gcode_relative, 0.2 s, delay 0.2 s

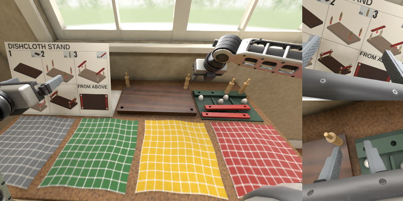R 506 -390 116, 54 -20 -82, -35 -94 0, 40. L 507 202 216, 96 -17 -21, -18 -98 0, 110. Base. Head -18 42. Camera 120 -26 407, 71 -23 -67, -31 -95 0

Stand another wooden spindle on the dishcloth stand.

T1 G91 G1 X-20.7 Y-35.1 Z1.4
